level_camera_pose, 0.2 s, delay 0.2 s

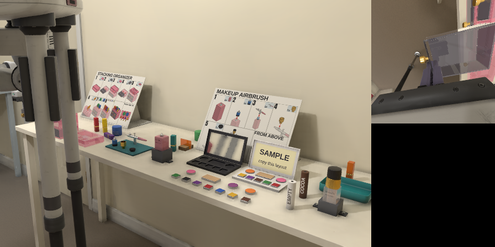R -713 417 1639, 1 100 0, 63 0 78, 3. Base. Camera 1364, 0 27 96, 100 -1 0
R322604660501600500563500578003 B500500500

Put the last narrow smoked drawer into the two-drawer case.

R321614660501600501564499577000
